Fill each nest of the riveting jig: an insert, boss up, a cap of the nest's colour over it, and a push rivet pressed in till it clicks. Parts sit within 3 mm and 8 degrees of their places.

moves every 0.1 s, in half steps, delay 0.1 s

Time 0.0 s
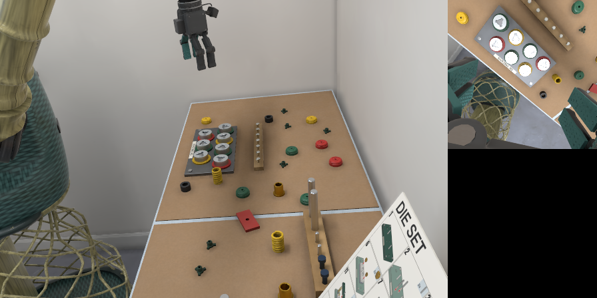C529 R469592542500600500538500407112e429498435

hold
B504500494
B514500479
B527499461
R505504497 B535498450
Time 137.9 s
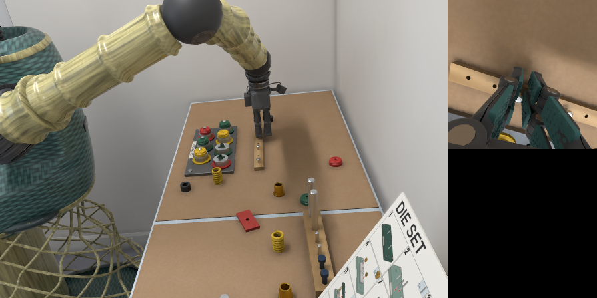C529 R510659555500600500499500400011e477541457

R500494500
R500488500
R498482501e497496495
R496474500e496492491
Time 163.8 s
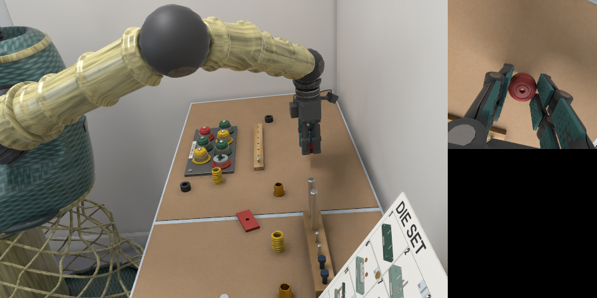C529 R537650512501600500499500400035e471545425

R392476516501504502500e471460478
R392480516e473464482
R390484517499502503500e475466486
R390488517499502503500e478468491
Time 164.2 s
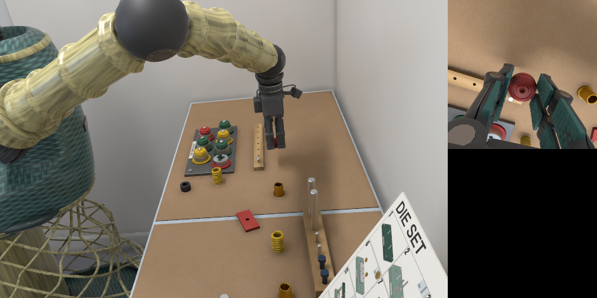C529 R513645515501600500497500400035e465536420

R391492518499502503500e480470496
R393498517501504502500e483472502
R393510517e488476508
R399520517e495482516
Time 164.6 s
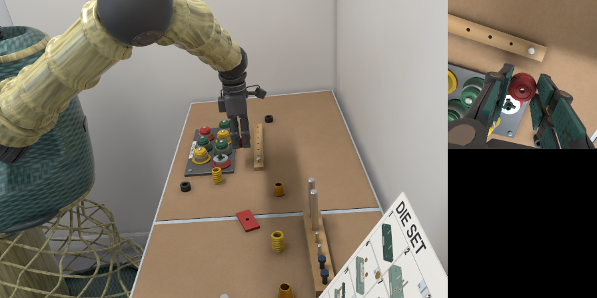C529 R489644519501600501495501400035e460529419

R428532511498502501500e505496520
R461536506
R483526502
hold
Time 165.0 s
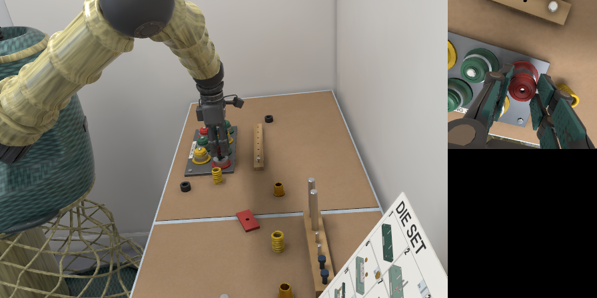C529 R476650521501600500494500400035e460527423

hold
hold
hold
R499502503
R499504503
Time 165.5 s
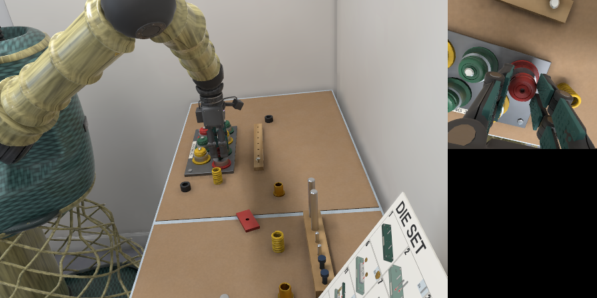C529 R475652521500600500494500400035e461527423

R499508503
R500510500
R500510500
R498510501
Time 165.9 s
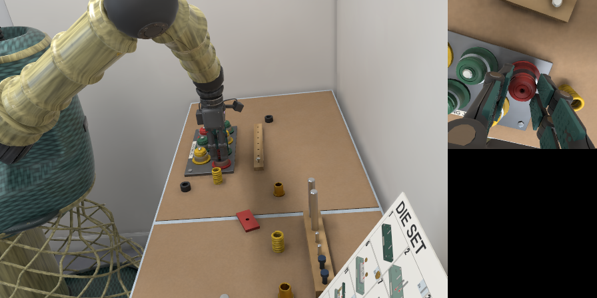C529 R475654522500600500494500400035e461528424

R498510501
R500508500
hold
hold
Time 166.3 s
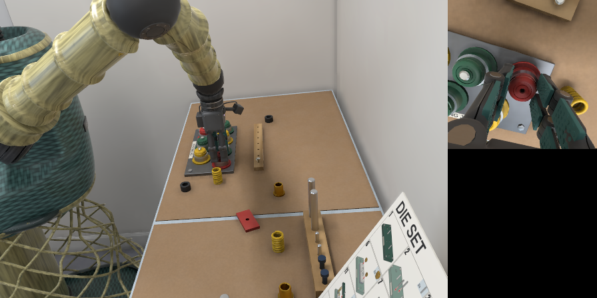C529 R475655522500600500494500400035e462528425

R500502500500500500513
hold
hold
hold
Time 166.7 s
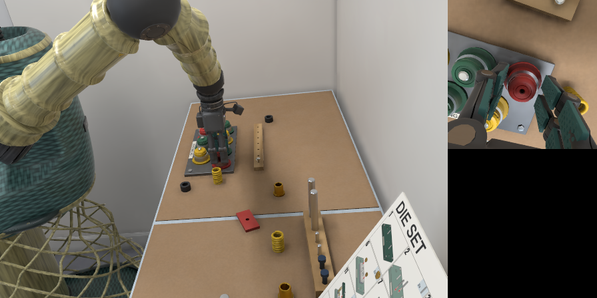C529 R475656522500600500494500400048e462528425

R501494502
R501480502e495498489
R506468499500500500494
R531470496500496500500
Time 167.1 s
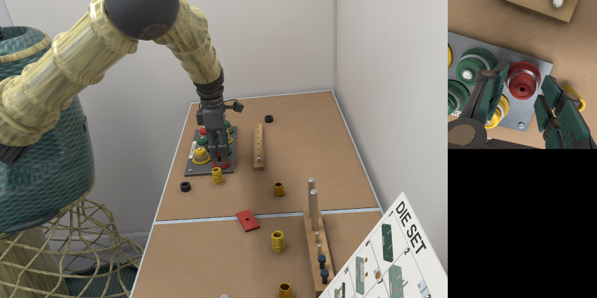C529 R476653522500600500494500400048e462528424

R562478494500492500482
R583492492500490500500e509524487
R592504492500488500500e518534491
R593512490500486500500e521536498
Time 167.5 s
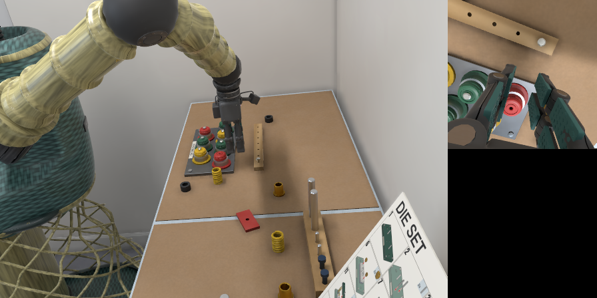C529 R490649520500600500500500400030e461530421

R583518492500488500500e520532504
R560522495499492498500e517526507
R537522497
R518512500501498497500
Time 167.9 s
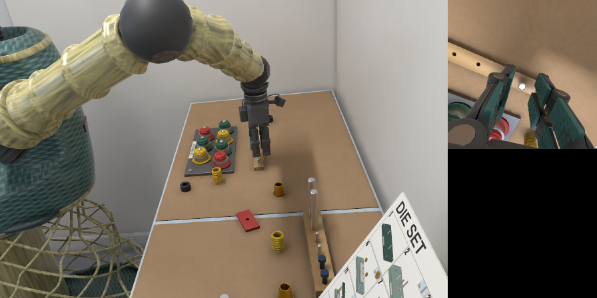C529 R506653518500600500508500400030e466537421

hold
hold
R498500501500500500500
R498502501500500500491
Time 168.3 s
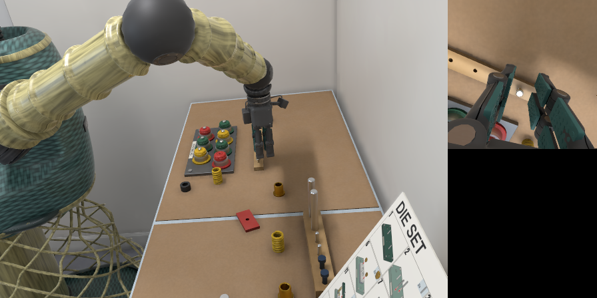C529 R507654518500600500508500400030e466538422

R497510499
R499518498
R499520498
R500516500
